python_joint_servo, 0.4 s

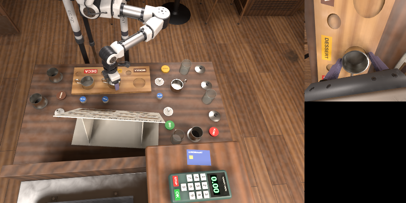R joints -84 87 90 136 -87 -92 13, 561 94 35, 1 1 -100, 90 43 1, 79. Torso joints 636. Base. Camera 1150 193 973, -44 10 -89, 8 99 7
arm.servo_j([-1.473, 1.520, 1.574, 2.382, -1.524, -1.606, 0.220])
arm.gripper.move(0.079)
torso.move(0.636)
base.move(0.000, 0.000, 0.000)

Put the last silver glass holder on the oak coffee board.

arm.servo_j([-1.487, 1.560, 1.482, 2.370, -1.617, -1.640, 0.244])
torso.move(0.637)
